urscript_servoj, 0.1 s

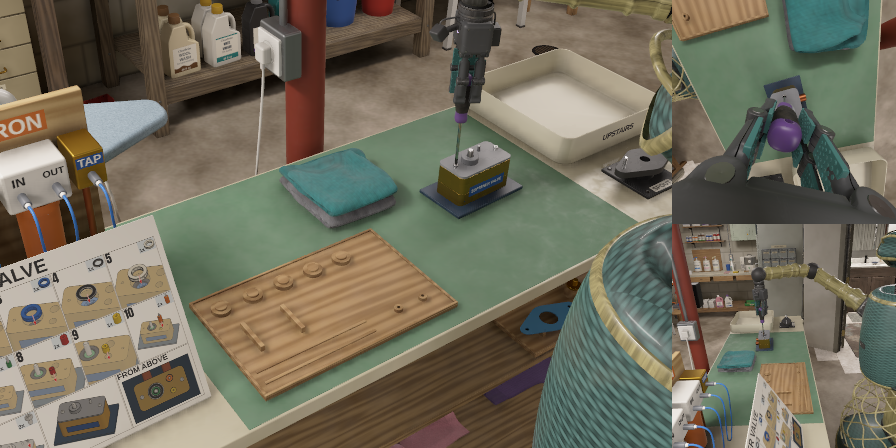R joints 126 54 67 99 111 93 -14, 728 -323 264, 0 1 -100, 83 -56 0, 31. Torso joints 522. Base. Camera -243 816 1043, 61 -52 -60, -63 -77 3
servoj([2.1976, 0.9348, 1.1643, 1.7356, 1.9454, 1.6212, -0.2383])
rq_move(185)
set_torso([0.522])
set_base([0.000, 0.000, 0.0000])

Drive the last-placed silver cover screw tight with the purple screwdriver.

servoj([2.2150, 0.9283, 1.1268, 1.7347, 1.9595, 1.6052, 0.2070])
rq_move(205)
set_torso([0.521])
set_base([0.000, 0.000, -0.0003])
